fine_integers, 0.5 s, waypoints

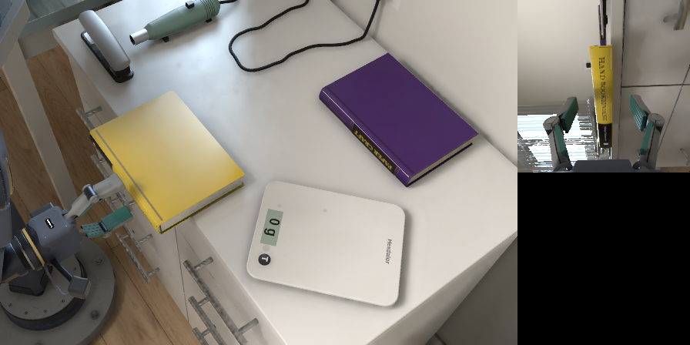R 345 -101 16, 70 71 0, 0 0 -100, 80. Camera 594 -551 817, -5 56 -83, 99 16 4
34454,-10129,1593,-14817,6056,-6048,7993

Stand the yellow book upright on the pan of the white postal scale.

38410,-6229,1564,-14804,6051,-6053,4404
